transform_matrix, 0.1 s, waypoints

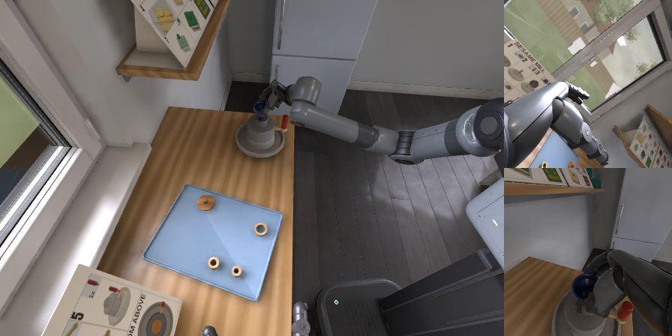R 482 -638 1056, 57 -9 -82, -17 -99 -1, 51, tips 16 14 123, 27 81 124, 6 81 124, -14 43 57. L 584 46 1273, 14 -99 4, -99 -14 -1, 96, tips 17 13 122, 29 -106 124, 6 -107 125, -18 -107 121. Camera 598 85 1653, -7 -60 -79, -100 10 1
right matrix: 0.806 -0.170 0.567 0.482 -0.143 -0.985 -0.092 -0.638 0.574 -0.007 -0.819 1.056; gripper: 0.051; thumb: 0.016 0.014 0.123; index: 0.027 0.081 0.124; middle: 0.006 0.081 0.124; ring: -0.014 0.043 0.057
left matrix: -0.015 -0.990 0.143 0.584 0.042 -0.143 -0.989 0.046 0.999 -0.008 0.044 1.273; gripper: 0.096; thumb: 0.017 0.013 0.122; index: 0.029 -0.106 0.124; middle: 0.006 -0.107 0.125; ring: -0.018 -0.107 0.121

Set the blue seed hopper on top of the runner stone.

right matrix: 0.806 -0.162 0.569 0.482 -0.138 -0.987 -0.086 -0.637 0.576 -0.009 -0.817 1.051; gripper: 0.037; thumb: 0.018 0.032 0.121; index: 0.026 0.072 0.123; middle: 0.006 0.072 0.122; ring: -0.013 0.042 0.057
left matrix: -0.015 -0.990 0.143 0.583 0.042 -0.143 -0.989 0.047 0.999 -0.009 0.044 1.273
